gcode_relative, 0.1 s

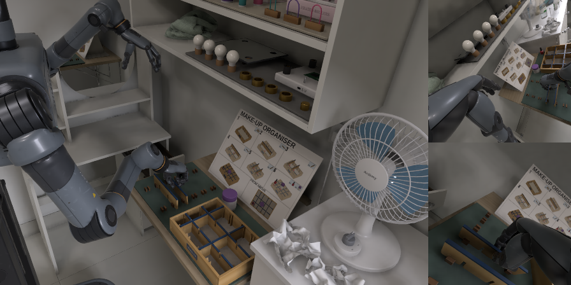R 486 57 835, 8 2 -100, 97 21 8, 2, tips 17 35 123, 24 54 125, 6 54 124, -13 41 67. L 430 302 1213, 0 0 -100, -92 39 0, 96, tips 17 13 122, 29 -106 123, 6 -107 125, -18 -107 121. Base. Camera 178 -911 1669, 36 76 -54, 92 -39 6

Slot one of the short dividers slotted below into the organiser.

T1 G91 G1 X0.1 Y0.0 Z2.8 A0.0 B0.0 C0.0 S0.0
T1 M100 (thumb) 0.6 5.3 -2.9
T1 M100 (index) -0.5 -2.4 -1.4
T1 M100 (middle) 0.0 -2.6 -1.4
